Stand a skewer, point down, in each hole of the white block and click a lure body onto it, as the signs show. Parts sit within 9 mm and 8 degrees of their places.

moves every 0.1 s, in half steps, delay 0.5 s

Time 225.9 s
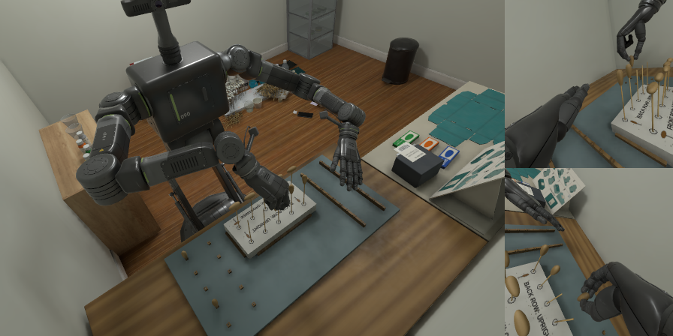C547 R502667374500600498593499462008t515534624i524557625m507555626r490543556l478542551e402623363 L549692412458584464489534593029t556396574i527357597m504347602r482355597l460377585e540673522

hold
hold
hold
hold
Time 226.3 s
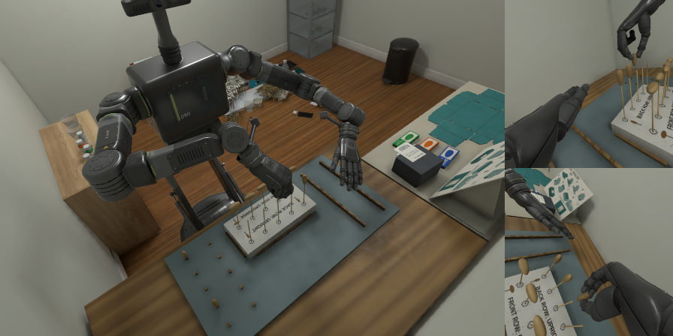C547 R503667379500600499594500466008t515534624i524557625m507555626r490543556l478542551e404622363 L549692412458584465489534593029t556396574i527357597m504347602r482355597l460377585e540673522

hold
hold
R496498498
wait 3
R495506508498500498500
R491514513498500496500
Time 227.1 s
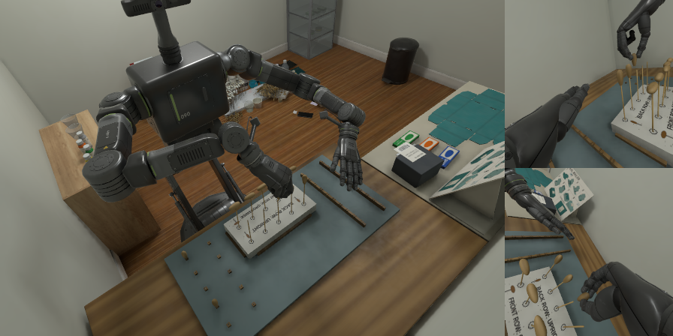C547 R503667379500600499594500466008t515534624i524557625m507555626r490543556l478542551e404623363 L549692412458584464489534593029t556396574i527357597m504347602r482355597l460377585e540673522

R491516511
R494510504
R498506502
R498506500
R498506500
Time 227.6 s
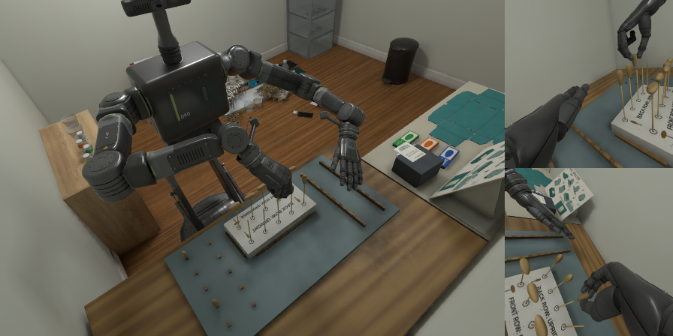C547 R502668380501600498594499466008t515534624i524557625m507555626r490543556l478542551e403623363 L549692412458584464489534593029t556396574i527357597m504347602r482355597l460377585e540673522

R496506500
R498504500
R498502498
hold
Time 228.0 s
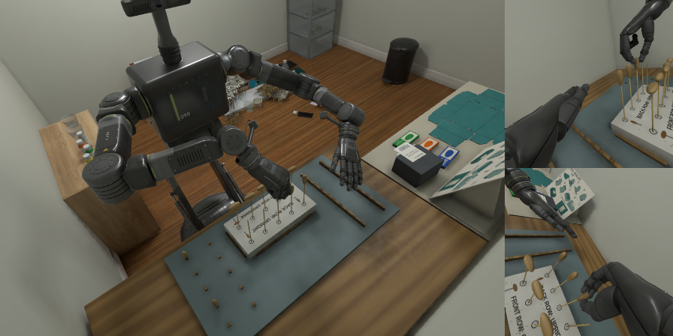C547 R502670380501600498594498466008t515534624i524557625m507555626r490543556l478542551e403625363 L549692412458584464489534593029t556396574i527357597m504347602r482355597l460377585e540673522

hold
hold
Rt500505499i499498500m500497499
R498496500t499500500i500499500m500499500
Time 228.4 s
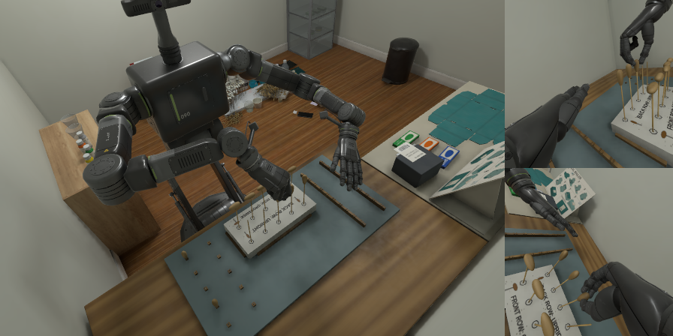C547 R502672380501600498594498466008t515534624i524557625m507555626r490543556l478542551e403625363 L549692412458584464489534593029t556396574i527357597m504347602r482355597l460377585e540673522

Rt500499500i500501500m500501500
Rt500499500i500502500m500502500
R496496500t500498500i500503500m500503500
Rt500497500i500503500m500503500
R496494500t500492499i500509499m500511499r500500503l500499503
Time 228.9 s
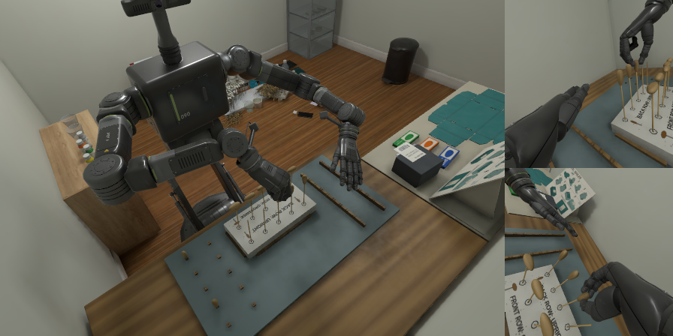C547 R502672380501600498594498466009t515533625i524557626m507555626r490543556l478542551e403625363 L549692412458584464489534593029t556396574i527357597m504347602r482355597l460377585e540673522

R498490500t500488500i500513500m500515499r500499504
R498480500i500513500m500514499r500498507l501498506
R494470500t500495500l500499503
R471468494500502500500r499500503l500500503
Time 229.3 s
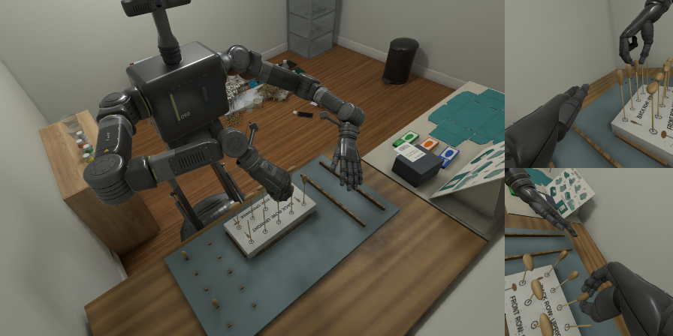C547 R502671380501600498594498466014t515530625i524560626m507558626r490543556l478542551e403625363 L549692412458584464489534593029t556396574i527357597m504347602r482355597l460377585e540673522

R443474484500504500500r500500502l500500502
R416490474500508500500m499500500r500500502
R399506469502508500500
R395516468502508502500r500500502l500500501
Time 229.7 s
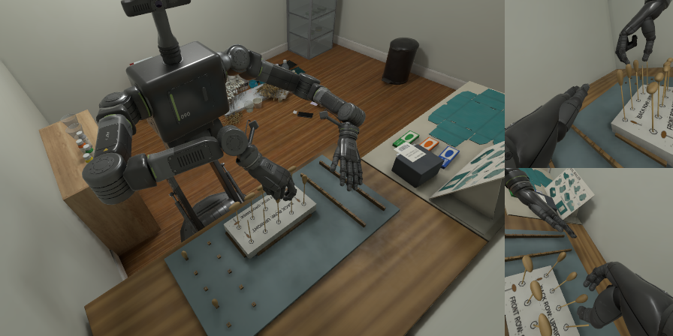C547 R502668380501600498594498465040t515519624i524574626m507574625r491541563l479540556e403623363 L549692412458584464489534593029t556396574i527357597m504347602r482355597l460377585e540673522

R395518468502508502500
R397522470500508502500
R398528472500510500500l501499501e395510512
R398536472500510500500
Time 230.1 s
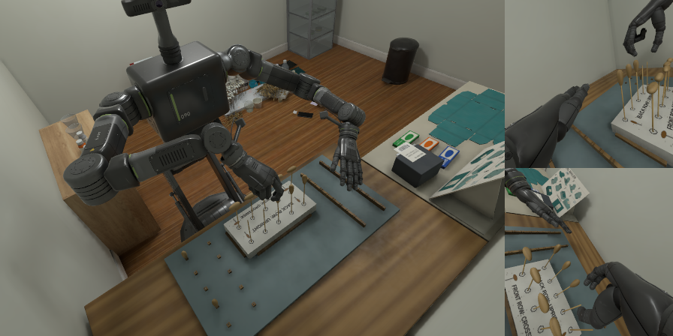C547 R488666376502600498592498461041t515519624i524575625m506575625r490541565l478540558e389623360 L549692412458584464489534593029t556396574i527357597m504347602r482355597l460377585e540673522

R402540471502508502500
R404548471502508502500
R408550473500508500500
R408554473500508500500
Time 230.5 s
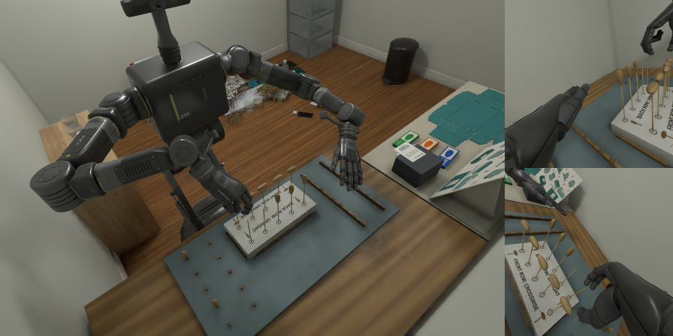C547 R467671369501600499590498456041t515519624i524575625m506575625r490541566l478540559e367626361 L549692412458584464489534593029t556396574i527357597m504347602r482355597l460377585e539672522

R410554473500508502500
R412556472500508502500
R418558476500506502500
R445552484500504500500
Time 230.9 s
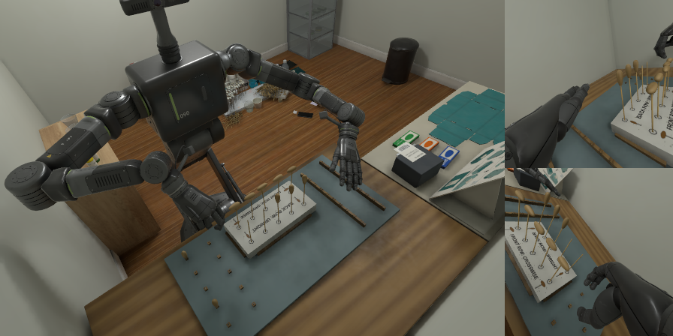C547 R448680363501600499587499451041t515519624i524575625m506575625r490541566l479539560e347630367 L549692412458584465489534593029t556396574i527357597m504347602r482355597l460377585e539672522

R471544492
R492530499
R496518498
hold
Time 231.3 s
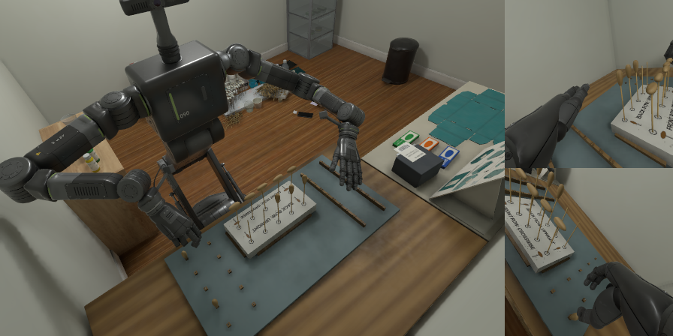C547 R430692358500600499584500446041t515519624i524575625m506575625r490541566l479539560e331633377 L549692412458584464489534593029t556396574i527357597m504347602r482355597l460377585e539672522

hold
hold
hold
hold
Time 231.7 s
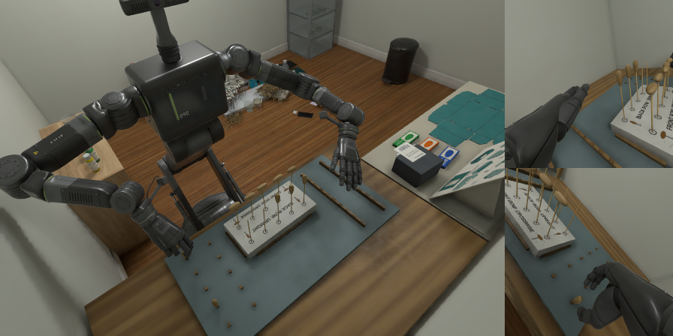C547 R426699357500600500584500446041t515519624i524575625m506575625r490541566l479539560e329634379 L549692412458584464489534593029t556396574i527357597m504347602r482355597l460377585e539672522

R504498502
hold
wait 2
R500516498t500505500i500495500m500495500
R500534494
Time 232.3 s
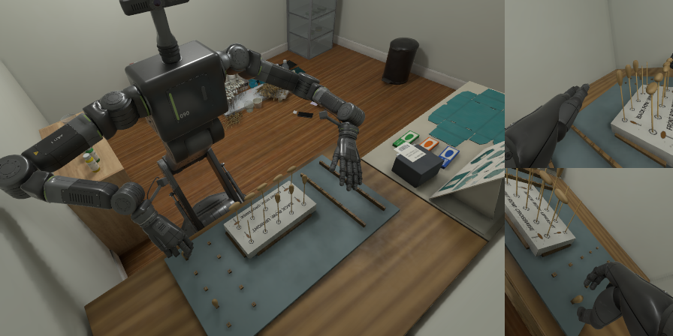C547 R426699357500600500584500445041t515519624i524575625m506575625r490541566l479539560e329634379 L549692412458584464489534593029t556396574i527357597m504347602r482355597l460377585e539672522

R498540496i500494500m500495500
R500532498t500504500i500494500m500495500
R500518500m500496500
Rt500503500
Ri500498500r500500499
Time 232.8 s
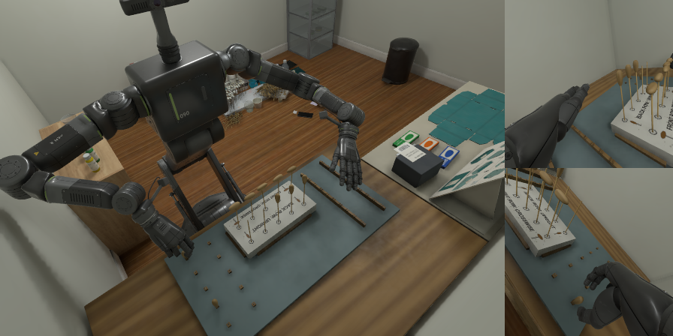C547 R427701357500600499584500445036t515522624i524572626m506572625r490541566l479539560e330635378 L549692412458584464489534593029t556396574i527357597m504347602r482355597l460377585e539672522

Rt500506499i499496499m500497499r500500498l500500498
Rt500501500i499500500m501500500r500499500l500500499
Rt500504499i500497499m500498499r500500499
Rt500502501i500496501m500497501r500500501l500500501
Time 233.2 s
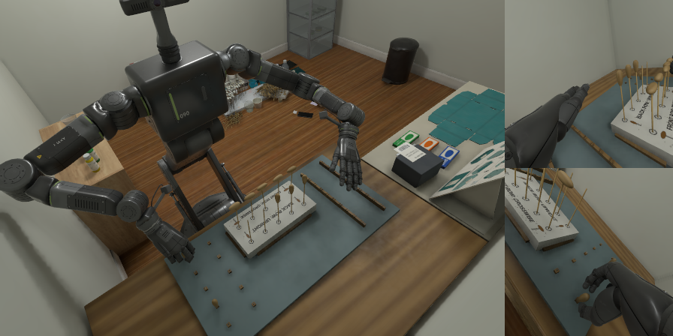C547 R427707356500600500584500445025t515526624i524566626m506566625r490541566l479539560e331636378 L549692412458584464489534593029t556396574i527357597m504347602r482355597l460377585e539672522

Rt500503501
Rt500503501i500496501m500496501
Rt500505500i500493500m500495500
Rt500506500i500493500m500494500
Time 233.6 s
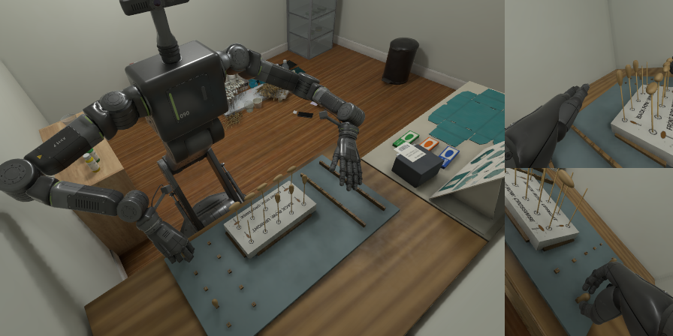C547 R427707356500600500584500445020t515530624i523563625m506565625r490540566l479539559e331636378 L549692412458584464489534593029t556396574i527357597m504347602r482355597l460377585e539672522

Rt500501499i500494499m500499499
Rt500507498i499497498m500498498r500500499
Rt501512495i499496497m500496497r500500497l500500498
Rt501513496m500494498l501500497
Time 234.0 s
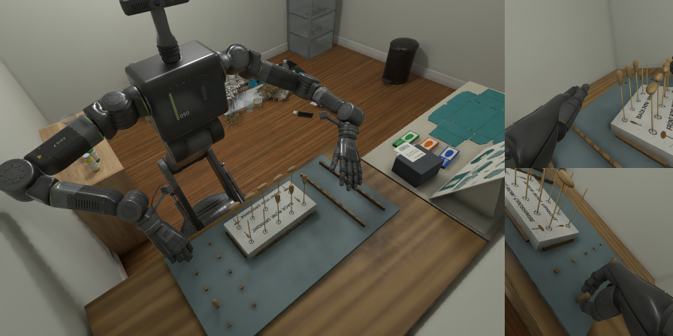C547 R427707356500600500584500445011t515533625i524558626m506560626r490540566l479539559e331636378 L549692412458584464489534593029t556396574i527357597m504347602r482355597l460377585e539672522

R500494500r500500497
R500486500t501510497i499497499m499493497r500500497l501501497
R504468502m499492496
R514448505t500510497r500500497l500500498
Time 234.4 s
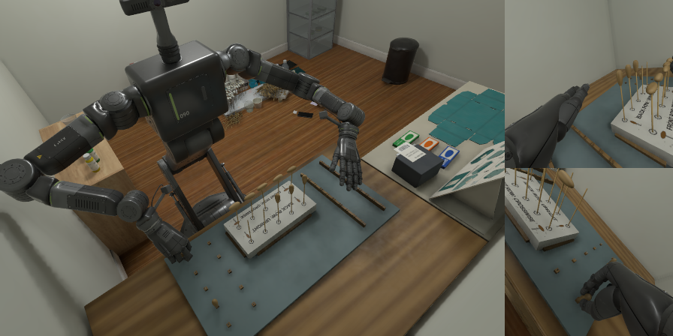C547 R427707356500600500584500445007t515535624i523553625m506559625r490540565l479539559e331636378 L549692412458584464489534593029t556396574i527357597m504347602r482355597l460377585e539672522

R537434509500498500500r500500497l500500498
R565432515500494500500l500500498e549488464
R588432522500492500500r499501497l500501498e573486450
R594432521500492500500t500511496m500492497l500501498
